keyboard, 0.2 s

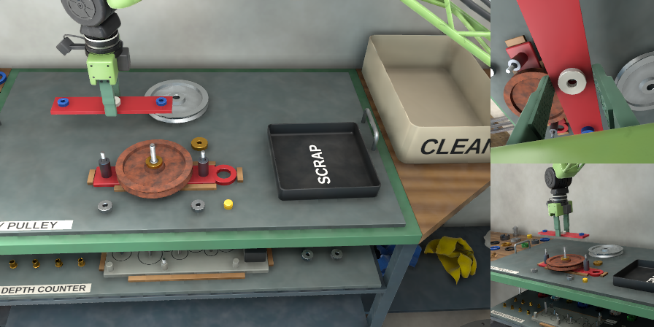R -247 649 855, 0 100 0, -6 0 100, 50. Camera 775, 3 68 73, 100 -4 0

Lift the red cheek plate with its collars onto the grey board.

> a16 f30 w18 x10
